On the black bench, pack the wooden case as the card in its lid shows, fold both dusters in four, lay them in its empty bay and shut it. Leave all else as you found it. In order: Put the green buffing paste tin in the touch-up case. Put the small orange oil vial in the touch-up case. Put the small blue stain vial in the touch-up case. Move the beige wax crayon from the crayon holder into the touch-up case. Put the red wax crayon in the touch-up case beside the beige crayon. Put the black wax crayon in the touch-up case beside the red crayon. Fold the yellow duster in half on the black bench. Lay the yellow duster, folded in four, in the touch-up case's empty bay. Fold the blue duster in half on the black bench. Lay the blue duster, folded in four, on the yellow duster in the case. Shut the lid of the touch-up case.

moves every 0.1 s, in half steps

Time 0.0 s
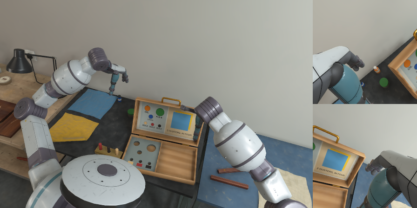C542 R569693429500600500547500588119t521486652i530630654m506630655e625683323 L460690498499600499453499412119t522514652i530370654m506370654e357699448

hold
R500498500 L500496500
R500488500e501510513 L499488498e508502507
R499476498e500510520 L499476498e513500509
R499466498e498502521 L500468500e517494508
R499460498e497490517 L500460500e517484508
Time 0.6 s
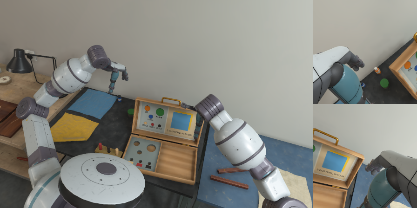C542 R569689428500600500547500588119t521486652i530630654m506630655e625684326 L460686497499600499453499412119t522514652i530370654m506370654e359699449

R499450498e495482518 L499448498e519476507
R500442500e492478521 L499440498e520468506
R500438500502500499500e491472519 L500438500502500499500e520464506
R500448500e492470512 L500448500e514464502
R500452500e493468510 L500452500e512464501
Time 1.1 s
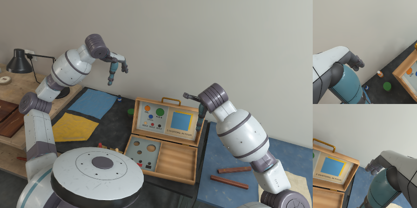C542 R569675428500600501547499588119t521486652i530630654m506630655e623678330 L460672497500600500453500412119t522514652i530370654m506370654e363691450

R498452501e493464510 L500452500e512462501
R498450501e493464508 L500450500e511458500
R500450500e494462505 L500452500e508458499
R502450499e494462505 L499448498e508456499
R501446497e494460505 L499446498e511456500
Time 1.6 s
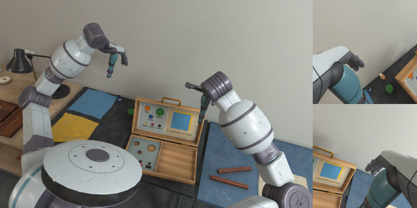C542 R569664428500600501547499588119t521486652i530630654m506630655e622669331 L460660497500600500453500412119t522514652i530370654m506370654e366681450

R499450498e493462503 L499450498e511458500
R497452499e493462503 L502452499e511460500
R498456501e493466503 L500456500e507462497
R500454500e492462501 L500454500e505458496
R500458500e493464499 L500458500e504460494
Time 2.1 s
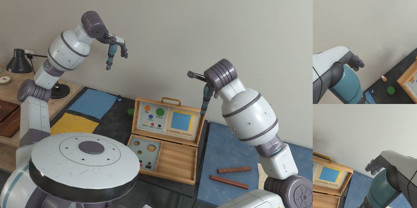C542 R569650428500600501547499588119t521486652i530630654m506630655e620659332 L459647497500600500453500412119t522514652i530370654m506370654e368671450

R499456498e492462497 L499456498e504460494
R499452498502500499500e490462498 L499452498e506458493
R500454500e490462498 L500452500e505458491
R500458500e489464496 L500458500e505460491
R501462502e488468497 L500462500e504464489
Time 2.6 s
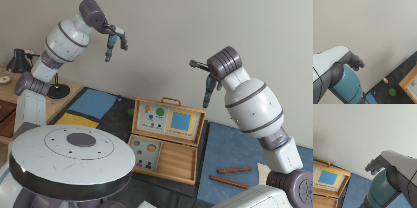C542 R569639428500600502547499588119t521486652i530630654m506630655e617650332 L459635497500600500453500412119t522514652i530370654m506370654e369660448

R501466502e485470496 L501468502e505466487
R501474502498500501500e485470491 L502472504e502464484
R503488503e487486495 L502488504e503480488
R502502505498500501500e491508504 L502502505498500501500e509500496
R502508505e494516511 L502510505e512510501
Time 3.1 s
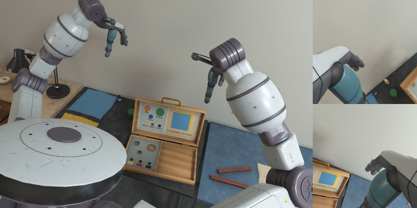C542 R569634428500600500547500588119t521486652i530630654m506630655e614646331 L459631497500600500453499412119t522514652i530370654m506370654e370655445

hold
hold
hold
hold
R498496496500500500500
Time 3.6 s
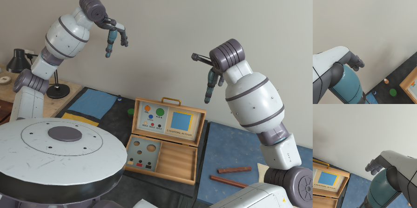C542 R569634429500600500547500588119t521486652i530630654m506630655e614647332 L460631498500600499453499412119t522514652i530370654m506370654e371655445

B500504504
B500510510
B501518518
L491500504500500500500 B501525524
B501531529
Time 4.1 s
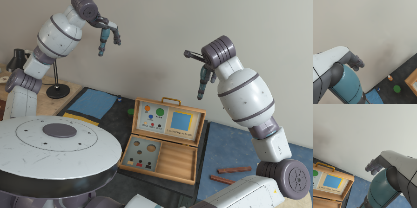C542 R560635436499600500544500590119t521486652i530630654m506630655e607647341 L447631500499600499457499410119t522514652i530370654m506370654e360655445

B500534533
B500536536
B500537536
B500536535
B500533533
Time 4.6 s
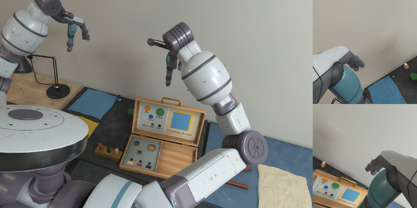C542 R525634456500600500533500595119t521486652i530630654m506630655e585647368 L406631507499600499468499405119t522514652i530370654m506370654e327655441

B500529530
B501524524
B501518517
B501511510
hold
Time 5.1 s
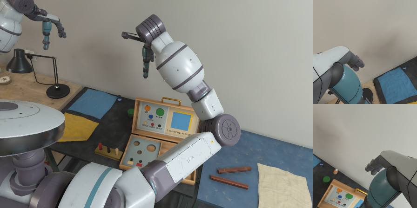C542 R502634467500600500525500597119t521486652i530630654m506630655e570647383 L380631508500600499475499403119t522514652i530370654m506370654e307655436

hold
hold
hold
hold
hold
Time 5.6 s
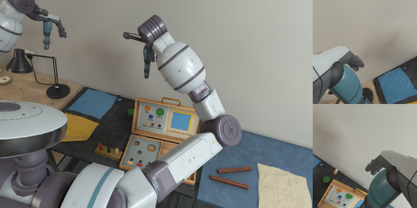C542 R504634466500600500525500597119t521486652i530630654m506630655e570647383 L381631507499600499475499403119t522514652i530370654m506370654e307655436

L511518502500504500500t500498501i500502501m500503500e491498494
L529538503500508500500t500494501i500506501m500506500e486500490
L548562505500512500500t500491501i500509501m500509500e491516494
L558578507500514500500t500490501i500510500m500510500e502534500
L565592510500518498500t500490500i500510500m500511500
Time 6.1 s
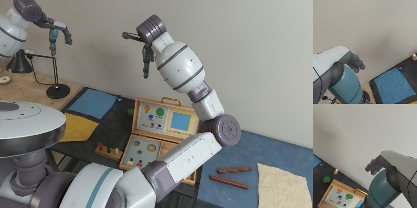C542 R503634466500600500525500597119t521486652i530630654m506630655e570647383 L389642508499600499468499405104t522505653i530380655m506379654e306658435

L567592510500518498500t500499500i500499500m500501500
L567594510500518498500t500490501i500505501m500503500
R500500500 L569594508502518500500t500498500i500501500
L567592508502518500500t500496500m500505500
L569592508500518498500t500499499i500501499m500504500
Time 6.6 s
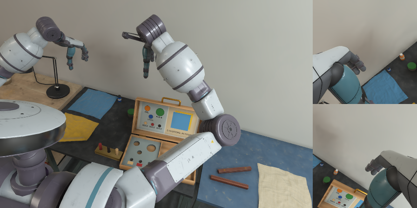C542 R503634467500600500525500597119t521486652i530630654m506630655e570647383 L404663511499600500455499411090t522496654i530386655m506385654e311670437

L567592510500518498500i500503500m500503500e534558506
L567594510500518500500t500489500i500507500m500504500e534556506
L567594510502518500500t499500500i500502500m500501500
L567594510502518500500
L567592508500518498500
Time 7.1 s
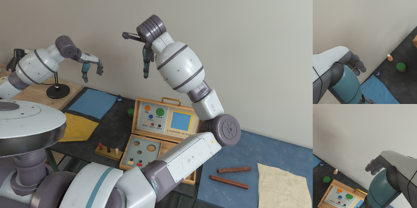C542 R503634467500600500525500597119t521486652i530630654m506630655e570647383 L422689513499600500440499420083t521493653i530390655m506389654e319683438

L567592508500518498500
L567594508502518500500t500501500
L567594510502518500500
L569592508502518498500
L567594508500518498500e543536502
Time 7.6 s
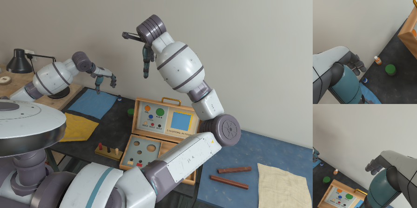C542 R503634467500600500525500597119t521486652i530630654m506630655e570647383 L439712516500600499428499430085t521495653i530389655m506389654e330694439

L567594508500518500500
L567590510502516500500
L569592510502516500500
L567590510502514500500
L567584512502512498500
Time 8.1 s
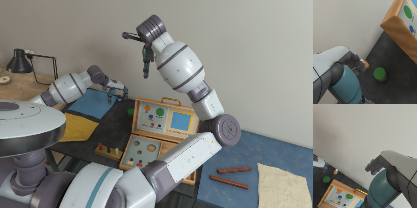C542 R503634467500600500525500597119t521486652i530630654m506630655e570647383 L454733517499600499419499441085t521495653i530389655m506389654e344703440

L566582514502510498500
L566580514502508500500
L564570517502506500500
L554556514
L539542513e541504503
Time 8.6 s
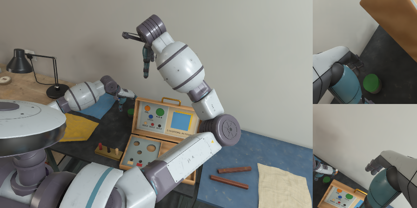C542 R503634467500600500525500597119t521486652i530630654m506630655e570647383 L472754521500600499415500447085t521495653i530389655m506389654e360709440

L520522509
L507506503
hold
hold
hold
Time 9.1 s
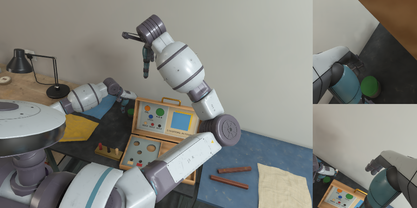C542 R503634467500600500525500597119t521486652i530630654m506630655e570647383 L474757522500600500415500447085t521495653i530389655m506389654e363709440

hold
hold
L502498500
hold
hold
hold
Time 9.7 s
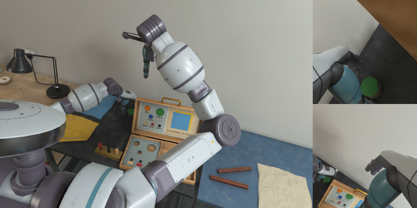C542 R503634467500600500525500597119t521486652i530630654m506630655e570647383 L475756522500600500415500447085t521495653i530389655m506389654e363709440

L505510503t500499500i500501500m500502500
L507520503t500495500i500505500m500505500
L509530502t500492500i500508500m500509500
L506532501t500489500i500510500m500510500
L504526501t500489500i500511500m500511500
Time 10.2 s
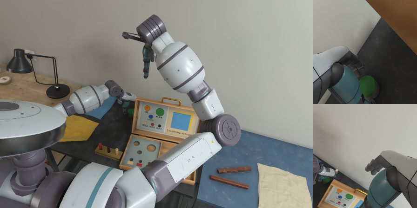C542 R503634467500600500525500597119t521486652i530630654m506630655e570647383 L476762523500600500415500447067t521486653i530399655m506399654e365710440

L500518500t500490500i500511500m500511500
Lt500491500i500505500m500505500
Lt500498500i500505500m500505500
Lt500502500i500501500m499500500
Lt500498499i500504499m500502499
Lt501491499i500506499m500503499
Lt501487498i500509498m500504499
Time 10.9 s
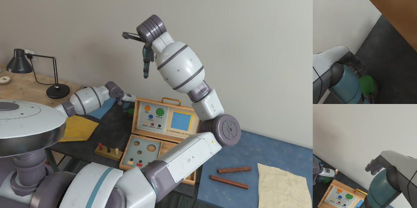C542 R503634467500600500525500597119t521486652i530630654m506630655e570647383 L476764523500600500415500447049t521478653i530408654m506409654e366711439

Li500508499
Lt501487498i500510498m500505499
hold
L500490498
L497470494i500510499
L485456476
L466458449
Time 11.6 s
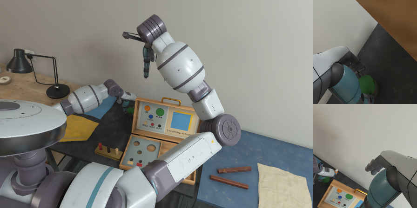C542 R504634467500600500525500597119t521486652i530630654m506630655e570646383 L475758520500600500415500447048t522477653i530409655m506409654e363710439

L450472420
L448480406t500489499i499508499e408514474
L453482399498502500500m500503500
L454486397t500490499i499507499
L458488394t501491499i500506499
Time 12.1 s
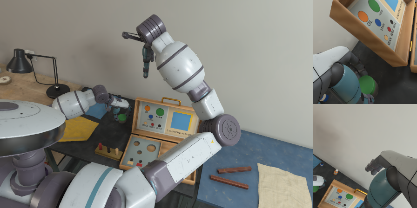C542 R503634467500600500525500597119t521486652i530630654m506630655e570646383 L462754496500600501415500447048t521478653i530409655m505409654e341714433

L460486396t501493499i500505499m500502499
L466484394t500495499i500504499
L478486390
L500484390e472508483
L530482397t501491499i500505499
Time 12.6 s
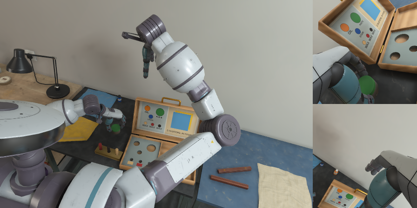C542 R503634467500600500525500597119t521486652i530630654m506630655e570647383 L457750470500600501415501447049t521479653i530409654m505410654e327717425

L557482410t501488499i500507499m501503500
L582482426
L597484443t501487498i500508499m500504499
L606484460t501489499m500504499
L608486470t501491499i499507499e606508525
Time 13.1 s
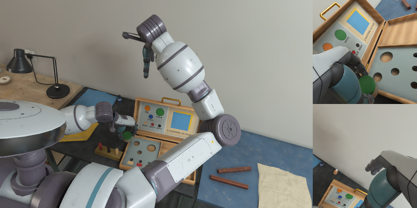C542 R503634467500600500525500597119t521486652i530630654m506630655e570647383 L479746455500600500415500447048t521478653i530409655m506410654e344722428

L609486476t500493499i499506499m500503499
L608488478t500494499i500505499
L608496478i500504499m500502499
L602508479
L594524480t501492499
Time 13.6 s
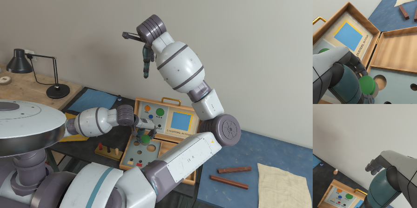C542 R503634467500600500525500597119t521486652i530630654m506630655e570647383 L505746449499600500415499447049t521479653i530409654m506410654e371724431

L570538485t501490499i500506500m500503500e559510491
L539544493t501489498i500507499
L512536498
L500520500t500491499
L498504500t500493499i500506499
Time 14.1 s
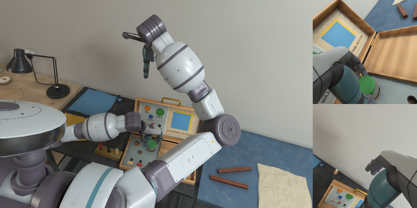C542 R503634467500600500525500597119t521486652i530630654m506630655e570647383 L513754448500600500415500447048t521478653i530409655m505410655e379726429

Li500505499
Lm501502499
L500500500t500493499
L500504502
L499508504t500491499m500503499
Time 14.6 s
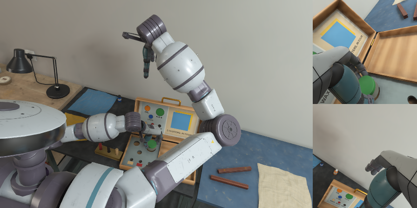C542 R503634467500600500525500597119t521486652i530630654m506630655e570647383 L513754448500600500415500447049t521479653i530409654m506410654e379727429

L499510504t501490499i499506499
L499508506
L501508504t501490499
L501510504
L500512502t501491499
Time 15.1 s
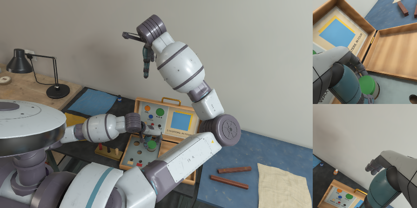C542 R503634467500600500525500597119t521486652i530630654m506630655e570647383 L513757449500600500415500447048t521478653i530409654m506410654e379727428

L500510502
L500510500
L500512500
L500512500
L498512500
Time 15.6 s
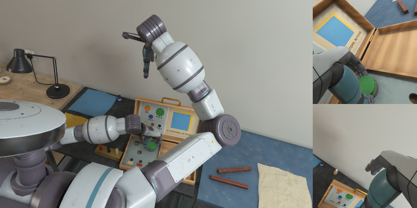C542 R503634467500600500525500597119t521486652i530630654m506630655e570647383 L513760449500600500415500447048t521478653i530409654m506410654e378728427

L500510500
L500512500
hold
L500498500
hold
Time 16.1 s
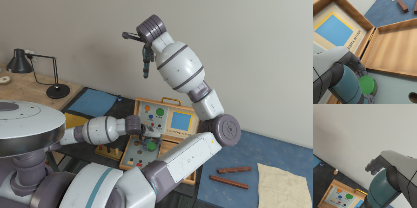C542 R503634467500600500525500597119t521486652i530630654m506630655e570647383 L513761449500600500415500447048t522478653i530409654m506410654e378729426

hold
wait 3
L500500500t500492499i500505499
L502500498t500496500i500502500m500501500
Lt500501500i500499500m500499500
hold
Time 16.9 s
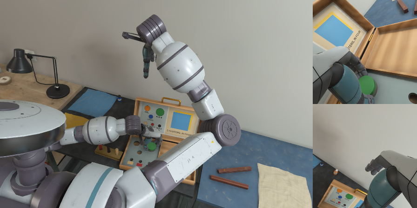C542 R503634467500600500525500597119t521486652i530630654m506630655e570647383 L513761449500600500415500447051t522480653i530408655m506409654e378729426

Lt500501500i500499500m500499500
Li500499500m500499500
Lt500502500i500498500m500498500
Lt500505500i500494500m500493500
Lt500504500
Lt500502500m500495500
Lt500499500
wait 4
L498500500
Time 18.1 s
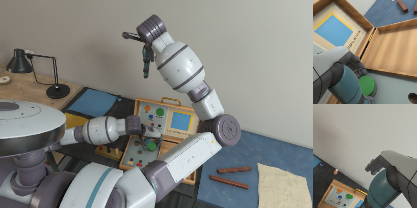C542 R503634467500600500525500597119t521486652i530630654m506630655e570647383 L513761449500600500415500447061t521483653i530402655m506401654e378729426

hold
L498500500
hold
hold
L496480501502502500500i500499500
L488458502502506502500t500502500i500497500m500497500
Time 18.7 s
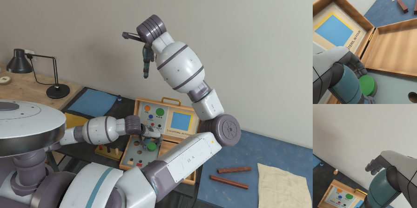C542 R503634467500600500525500597119t521486652i530630654m506630655e570647383 L513761449500600500415500448061t521483653i530402655m506401654e378729427

L461442509504508501500
L432444517507510503500m500498500
L407458523509512502500
L395472526507512503500e399472513
L387490527505510503500e389476504
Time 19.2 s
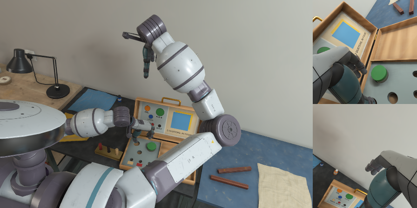C542 R503634467500600500525500597119t521486652i530630654m506630655e570647383 L496749453499600507410502456065t521485653i530399655m506399654e362723431

L387494529505510503500e388476498
L389498529505510503500e388476490
L390496533507510503500e392470488
L394496542507512503500
L400498553507512503500
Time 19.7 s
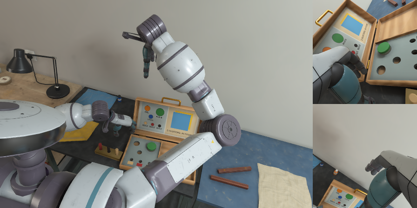C542 R503634467500600500525500597119t521486652i530630654m506630655e570647383 L468748461498599513407502464065t521485653i530399655m506399654e334716429

L416494575509514502500
L435494589509514504500
L460494601509514504500
L483494607509514504500
L506492611509514502500
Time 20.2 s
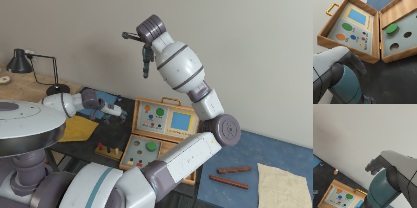C542 R503634467500600500525500597119t521486652i530630654m506630655e570647383 L454746484497598520403502476066t521485653i530399655m506399654e325707430

L522494610509512502500
L532494608509510502500e560478538
L542494606509510502500
L546494603509510502500
L547496601509510502500
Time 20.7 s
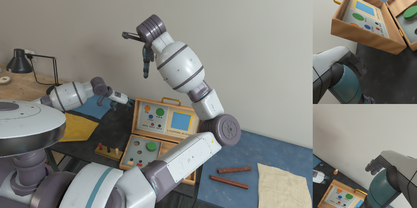C542 R503634467500600500525500597119t521486652i530630654m506630655e570647383 L462744511497596526401501487066t521485653i530399655m506399654e341702439

L549496601509510502500
L551496600508508501500
L554500596508508501500
L558506591509508502500
L566514579
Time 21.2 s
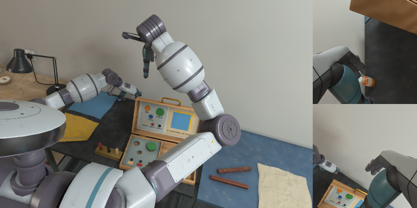C542 R503634467500600500525500597119t521486652i530630654m506630655e570647383 L474744536499595531400500495066t521485653i530399655m506399654e366697446

L569520566506504501500
L561524546
L548520526
L527514511
L511506502
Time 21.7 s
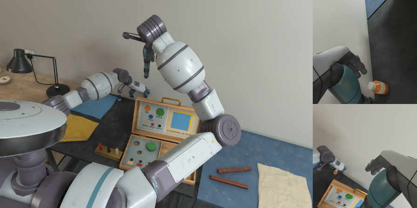C542 R504634467500600500525500597119t521486652i530630654m506630655e570647383 L488749546499594533400500497066t521485653i530399655m506399654e388693447

L500502500
hold
hold
hold
hold
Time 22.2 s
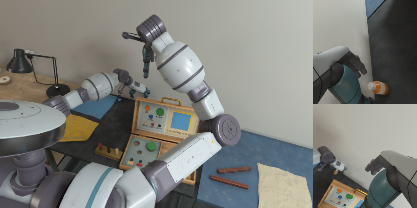C542 R503634467500600500525500597119t521486652i530630654m506630655e570647383 L488749546499594534400500497066t521485653i530399655m506399654e388693447

L502500500
hold
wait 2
L500518502t500496500i500504500m500503500e504498499
L500538502t500492500i500507500m500507500e511504496
L502554502t500489500i500510500m500510500e517514493
